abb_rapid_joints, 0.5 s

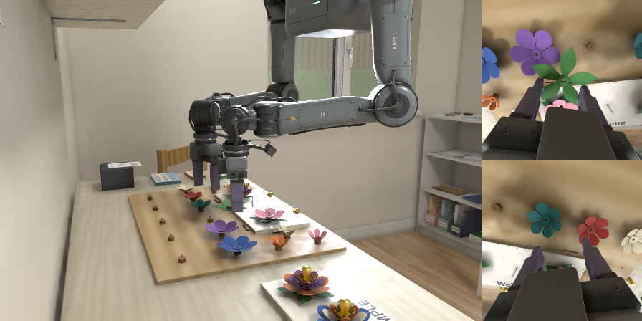R joints -6 2 -20 97 -27 -90 24, 352 -92 78, 0 0 -100, 40 -92 0, 66. L joints -10 6 -28 101 5 -89 6, 329 99 73, 1 0 -100, -30 -95 0, 61. Torso joints 714. Base. Camera 657 1015 381, -34 -92 -20, -94 35 -1
T_ROB_R: MoveAbsJ [-6.2,2.0,-19.9,96.6,-26.9,-89.9,23.6], vmax, fine, tool0;
T_ROB_R: g_MoveTo 66.3;
T_ROB_L: MoveAbsJ [-10.2,5.6,-27.9,100.7,4.7,-88.8,6.1], vmax, fine, tool0;
T_ROB_L: g_MoveTo 60.7;
Set_torso [714.5];
Set_base [0.0,0.0,0.0];

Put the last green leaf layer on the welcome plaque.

T_ROB_R: MoveAbsJ [-3.5,2.4,-11.2,91.3,-33.6,-87.1,15.5], vmax, fine, tool0;
T_ROB_L: MoveAbsJ [-9.5,11.0,-49.8,102.8,11.6,-88.1,21.4], vmax, fine, tool0;
T_ROB_L: g_MoveTo 50.8;
Set_base [0.0,0.1,0.0];
